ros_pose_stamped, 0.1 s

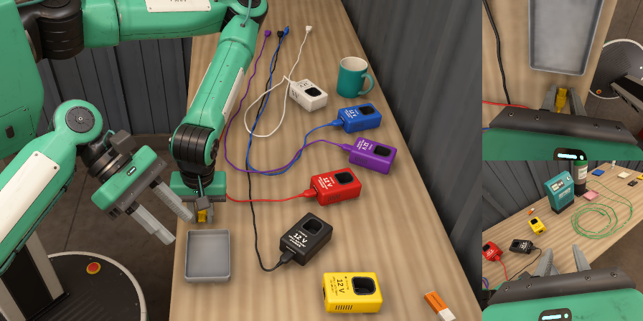R 533 141 230, 75 21 -63, 27 -96 0, 40. L 407 300 12, 0 0 -100, -73 -68 0, 26. Camera 928 -131 795, -50 54 -68, 73 68 0
right_pose: {position: {x: 0.5331, y: 0.1413, z: 0.2301}, orientation: {x: -0.895, y: -0.121, z: -0.425, w: 0.057}}
right_gripper: {position: 0.0402}
left_pose: {position: {x: 0.4067, y: 0.3000, z: 0.0121}, orientation: {x: -0.918, y: 0.397, z: 0.000, w: 0.002}}
left_gripper: {position: 0.0259}

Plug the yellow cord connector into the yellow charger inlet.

right_pose: {position: {x: 0.5335, y: 0.1415, z: 0.2298}, orientation: {x: -0.895, y: -0.121, z: -0.425, w: 0.057}}
left_pose: {position: {x: 0.4068, y: 0.3004, z: 0.0113}, orientation: {x: -0.918, y: 0.397, z: 0.000, w: 0.002}}
left_gripper: {position: 0.0018}
